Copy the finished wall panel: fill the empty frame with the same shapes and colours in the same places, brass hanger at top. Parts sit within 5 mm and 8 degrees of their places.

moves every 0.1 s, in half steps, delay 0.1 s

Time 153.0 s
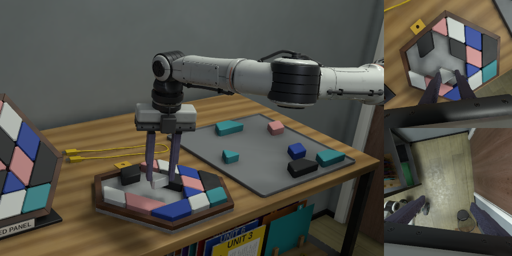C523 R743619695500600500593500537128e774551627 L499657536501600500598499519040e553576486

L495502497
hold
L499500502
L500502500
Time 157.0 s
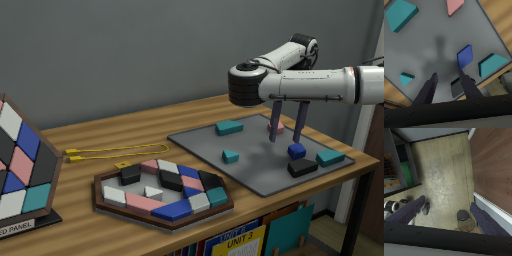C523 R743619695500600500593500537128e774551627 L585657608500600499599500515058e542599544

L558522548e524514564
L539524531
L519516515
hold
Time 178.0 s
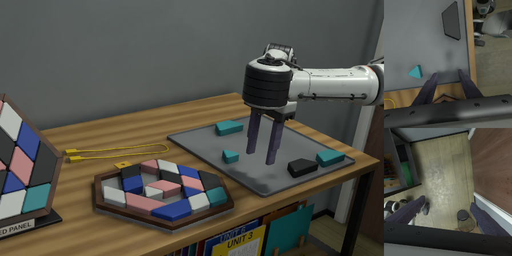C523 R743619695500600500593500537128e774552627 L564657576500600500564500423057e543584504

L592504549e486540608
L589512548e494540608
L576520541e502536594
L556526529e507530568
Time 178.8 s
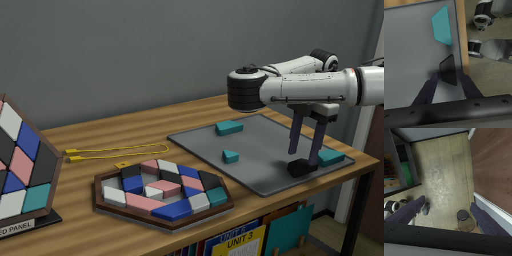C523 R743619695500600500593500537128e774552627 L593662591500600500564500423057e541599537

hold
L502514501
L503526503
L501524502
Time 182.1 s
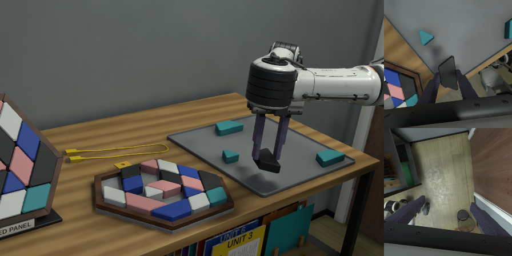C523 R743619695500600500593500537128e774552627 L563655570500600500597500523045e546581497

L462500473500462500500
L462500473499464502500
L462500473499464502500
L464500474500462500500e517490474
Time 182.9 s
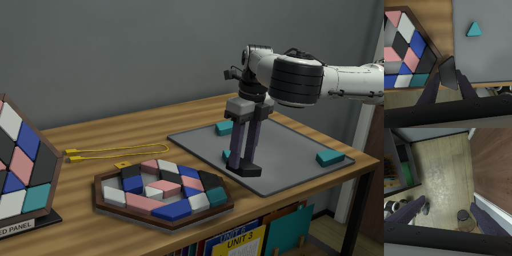C523 R743619695500600500593500537128e774551627 L547655559500600500568500573045e554574485

L462498473499462502500
L462498473499462502500
L464500474500462500500
L464500474498462499500
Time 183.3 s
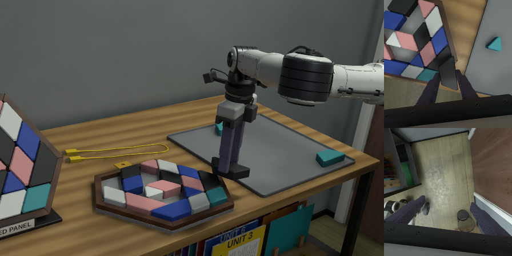C523 R743619695500600500593500537128e774551627 L538655553500600500544500590045e557572481

L462500473498464499500
L462500473500464500500
L462500473499462502500e509500488
L462500473499462502500e506504491
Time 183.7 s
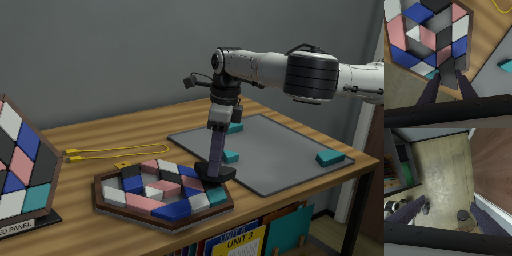C523 R743619695500600500593500537128e774551627 L530655547501600500516500599045e559570480

L462500473500462500500
L464500474500462500500
L464500474499462502500
L462500473499462502500
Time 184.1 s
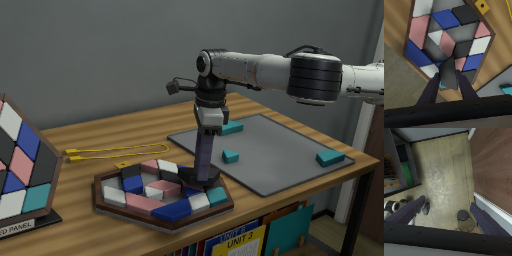C523 R743619695500600500593500537128e774552627 L521655541500600500487500599045e560571478

L462500473500462500500
L462500473500462500500
L463504476500464500500
L467508477499464502500
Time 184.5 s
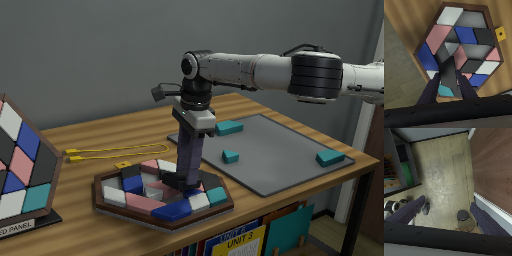C523 R743619695500600500593500537128e774552627 L513655535500600500458500591045e560570479

L476514481498468501500
L485514488498474499500
L491508496500486500500e498510499
Le501510496
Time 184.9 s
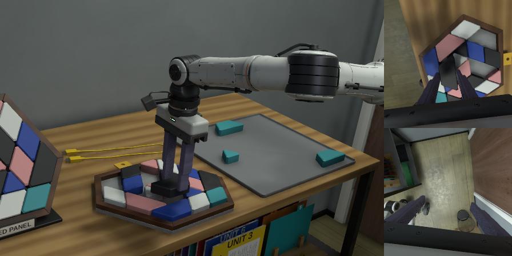C523 R743619695500600500593500537128e774552627 L507657531500600500437500578045e558570480

hold
L500500500
hold
L500506500
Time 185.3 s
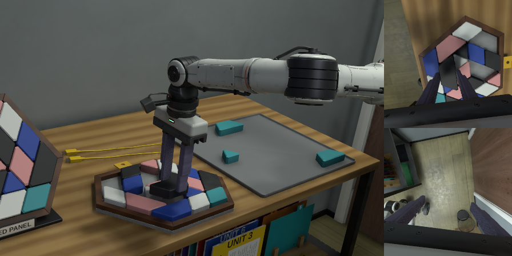C523 R743619695500600500593500537128e774552627 L507658531500600500436500577045e559571480

L500512500
L500520500
L500524500
L500522500
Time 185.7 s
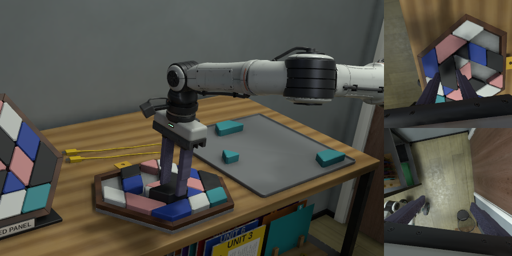C523 R743619695500600500593500537128e774552627 L507661530500600500436500577045e558572480

L500518500500500500510
L500510500500500500507
hold
hold
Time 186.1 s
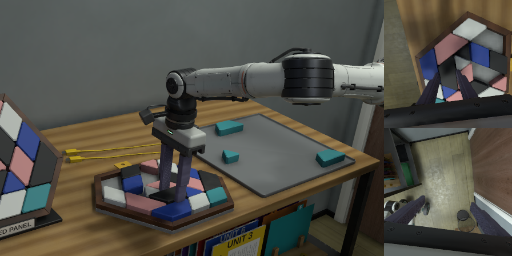C523 R743619695500600500593500537128e774552627 L507664531500600500436500577045e557572481

hold
hold
L500498500
L500486500
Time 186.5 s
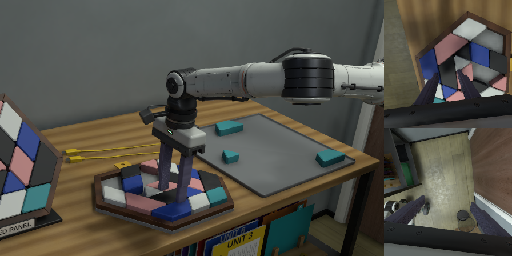C523 R743619695500600500593500537128e774552627 L507664531500600500436500577052e557572481

L501474504
L506472518
L514474535500500500505
L521482561
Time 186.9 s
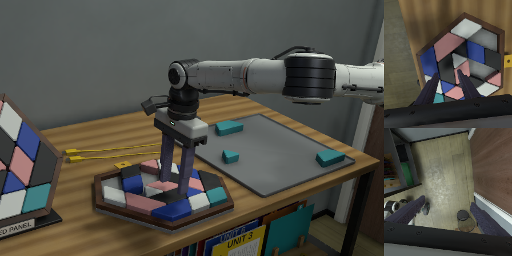C523 R743619695500600500593500537128e774552627 L507659533500600500436500577052e558571481

L528490582
L531496593
L534498598
L535500600
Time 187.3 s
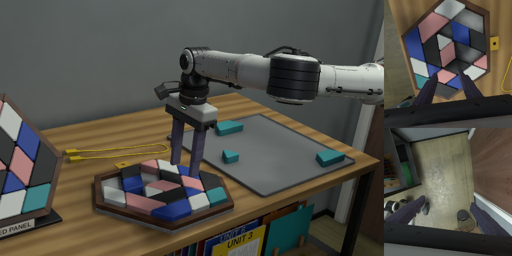C523 R743619695500600500593500537128e774552627 L514657552500600500436500577057e552574487

L534500600
L534500598
L534500598
L534500600
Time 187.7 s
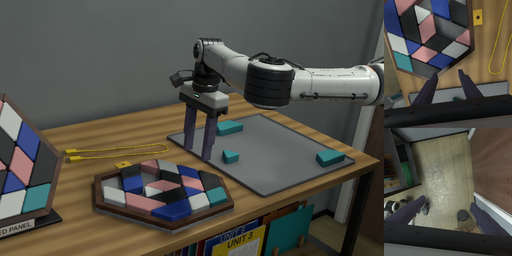C523 R743619695500600500593500537128e774552627 L522657574500600500436500577057e545582500

L534500600
L534500600e485532589
L534500600
L534500600
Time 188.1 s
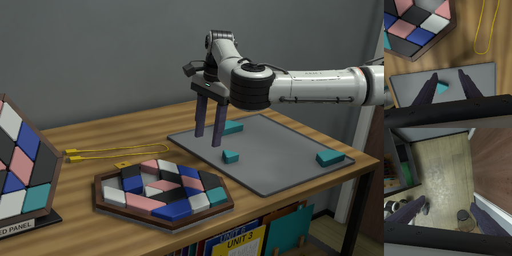C523 R743619695500600500593500537128e774552627 L528657593500600500436500577057e540591519

L536500599
L534498598
L534500598
L534500600
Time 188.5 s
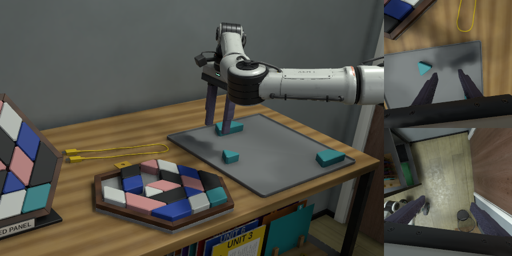C523 R743619695500600500593500537128e774552627 L537657618500600500436500577057e541596541

L534502600
L533508596
L530516589
L523524568
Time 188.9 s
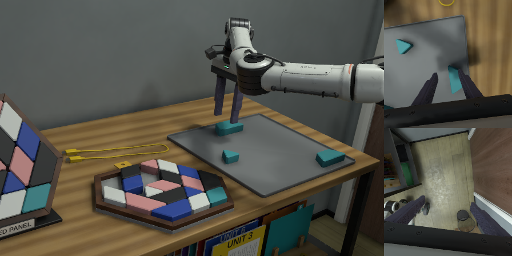C523 R743619695500600500593500537128e774552627 L544658640500600499436501577057e548598563

L515526545
L506518522
hold
hold
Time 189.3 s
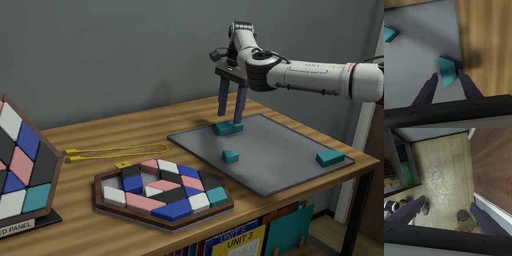C523 R743619695500600500593500537128e774552627 L547662648500600500436500577057e555599574

hold
L496512499
L496524499
L499524498
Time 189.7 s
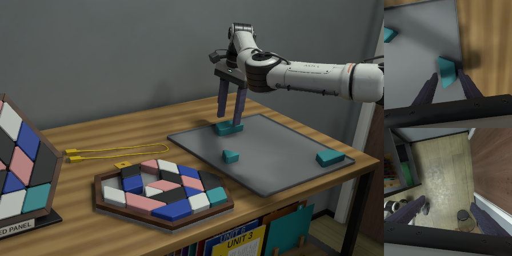C523 R743619695500600500593500537128e774552627 L547663648500600500436500577057e555600573

L501516498
L498508499
hold
hold
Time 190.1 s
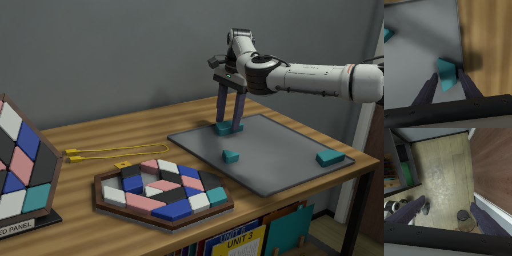C523 R743619695500600500593500537128e774552627 L547667648500600500436500577057e555601573

L500500500500500500460
L500500500500500500460
L500500500500500500460
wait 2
L500500500500500500460
L500496500500500500490
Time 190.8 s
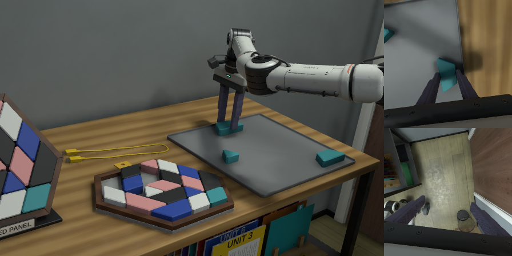C523 R743619695500600500593500537128e774552627 L547667648500600500436500577046e555601573

L500474500500500500490
L500452500500502500490
L494448490500510500500
L488458476500520500500
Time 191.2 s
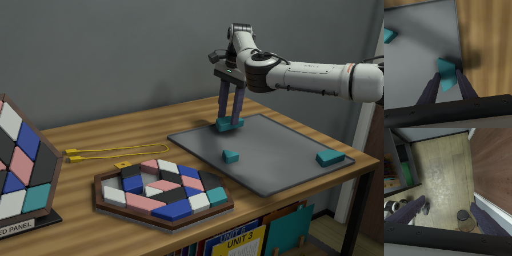C523 R743619695500600500593500537128e774552627 L547662648500600500436500577045e554599573

L479472461500530500500
L472482449500536500500
L466492441498538499500
L464498439499538498500
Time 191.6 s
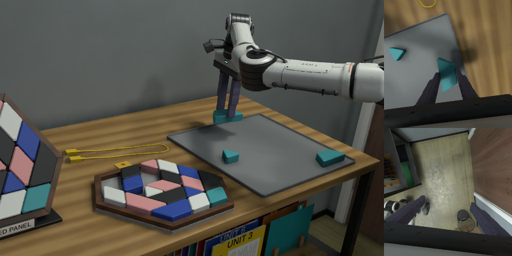C523 R743619695500600500593500537128e774552627 L542655640499600501454499589045e549596565

L466500439501538498500
L466502439500538500500
L464500439500538500500
L464500439498538499500
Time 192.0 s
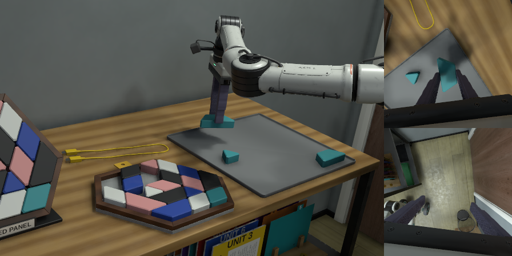C523 R743619695500600500593500537128e774552627 L535655628500600501478499598045e544596552

L467500437498536499500
L465500437500536500500
L464500439500538500500
L466500439498538499500
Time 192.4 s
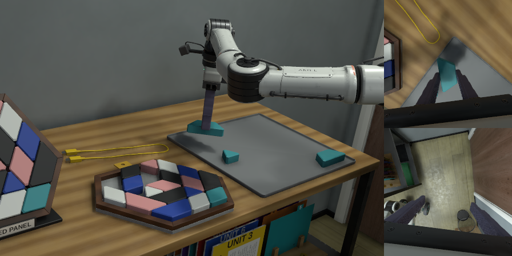C523 R743619695500600500593500537128e774552627 L527655612500600500511500599045e540594539

L464500439498538499500
L464500439500538500500
L464500439500538500500
L464500439500538500500
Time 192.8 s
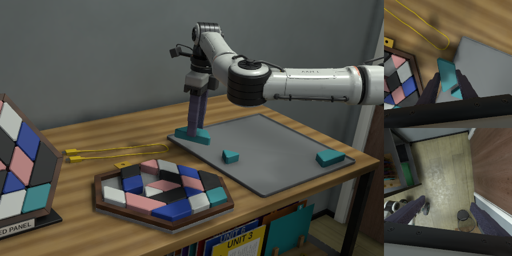C523 R743619695500600500593500537128e774552627 L519655599500600500539500592045e540592527

L466500439501538498500
L466500439500538500500
L464500439500536500500
L464500439500536500500
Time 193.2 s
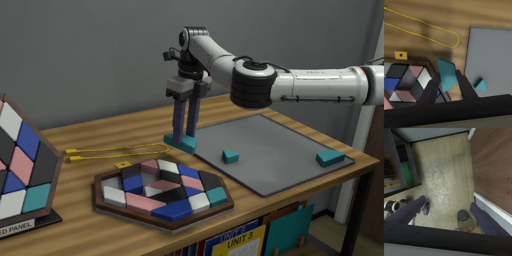C523 R743619695500600500593500537128e774552627 L512655587500600500561500579045e540589516

L464500439500538500500
L464500439500538500500
L465500437500538500500
L464500439500538500500
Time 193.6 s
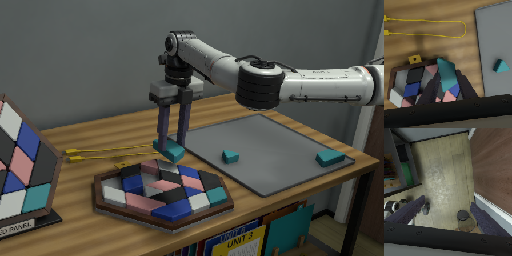C523 R743619695500600500593500537128e774552627 L503655571500600500583500555045e542586507

L468504442500538500500
L469510444499538502500
L476514458499532502500
L484512473500526500500
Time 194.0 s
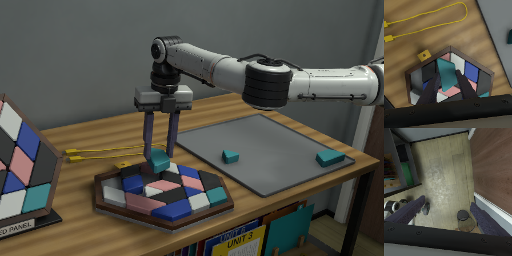C523 R743619695500600500593500537128e774552627 L496656558500600500596500529045e544583501

L493508486
L497504495500504500500
hold
hold
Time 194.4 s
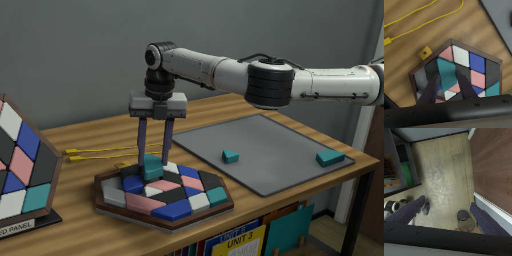C523 R743619695500600500593500537128e774552627 L494658554500600500598500517045e545582500

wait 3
L501498502
hold
L500500500
hold
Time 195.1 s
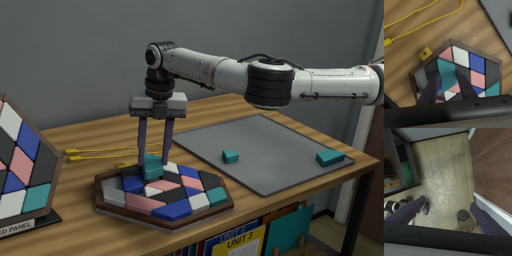C523 R743619695500600500593500537128e774552627 L494658555500600500599500517045e545583500

hold
L498506499
L497512497
L498520499
L500524500
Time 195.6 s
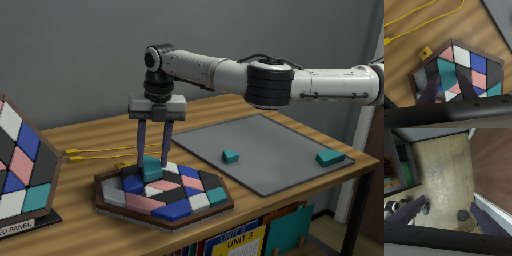C523 R743619695500600500593500537128e774552627 L493659554500600500599500517045e545583500

L500522500
L500518500500500500510
L500510500500500500507
hold
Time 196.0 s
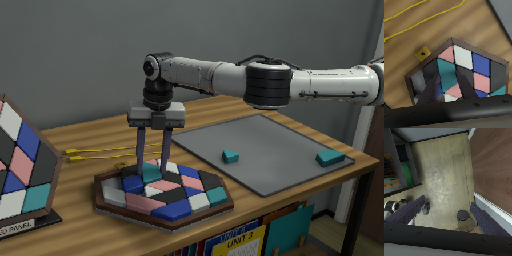C523 R743619695500600500593500537128e774552627 L493664554500600500599500517045e544583501

hold
L500496500
L500486500
L501474502
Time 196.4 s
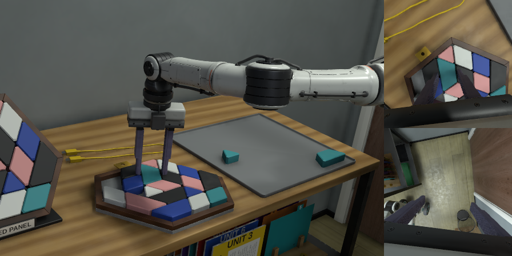C523 R743619695500600500593500537128e774552627 L493664554500600500599500517052e544583501

L513470512
L531474525
L553482541
L570490556
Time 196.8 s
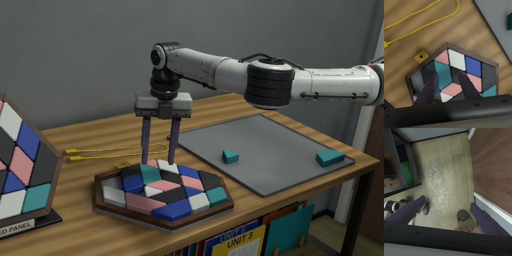C523 R743619695500600500593500537128e774552627 L498658558500600500599500517052e545582500

L580494565
L585498568
L587500569
L585502568
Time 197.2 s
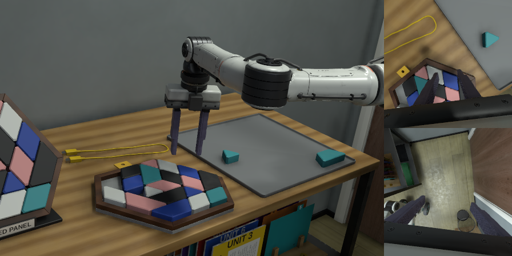C523 R743619695500600500593500537128e774552627 L516657573500600500599500517052e544583502

L585502568
L583502570
L582508567e487520559
L575516561e491520558
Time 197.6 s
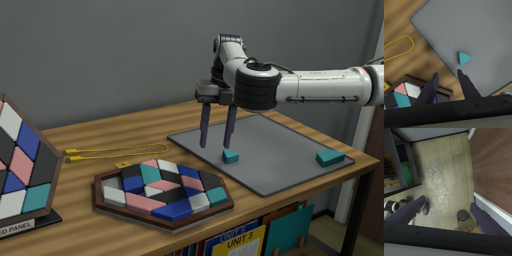C523 R743619695500600500593500537128e774552627 L535657588500600500599500517052e541588511

L560522547500502500500e494518546
L542526530
L521516516
hold
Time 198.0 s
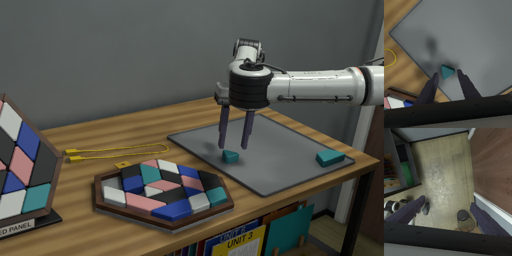C523 R743619695500600500593500537128e774552627 L547662597500600500599500516052e540592522

hold
hold
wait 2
L498500499
hold
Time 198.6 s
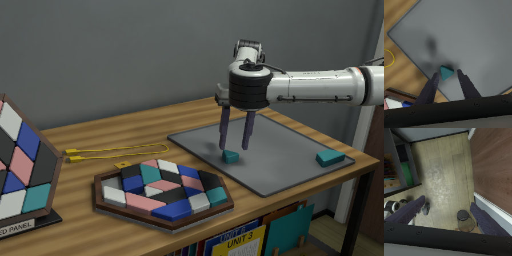C523 R743619695500600500593500537128e774552627 L547662597500600500599500516052e540593522

hold
hold
L498512499
L499524498
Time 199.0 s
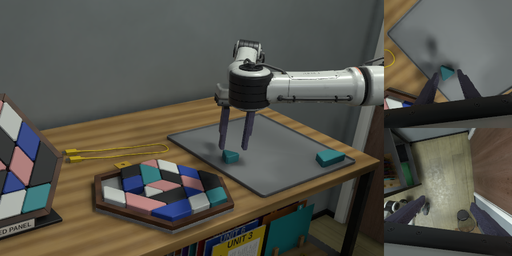C523 R743619695500600500593500537128e774552627 L546662597500600500599500516052e540593522

L501524498
L500516500500498500500
L500508500
hold
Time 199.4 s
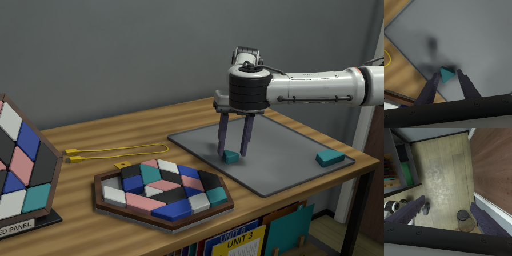C523 R743619695500600500593500537128e774552627 L546667597500600500598500517052e540594522

hold
L500500500500500500460
L500500500500500500460
L500500500500500500460
hold
L500498500500500500460
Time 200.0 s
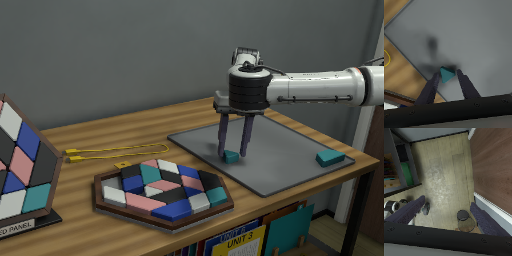C523 R743619695500600500593500537128e774552627 L546667597500600500598500517041e540594522

L500498500500500500490
L500496500500500500490
L500476500500500500490
L498454499500502500500
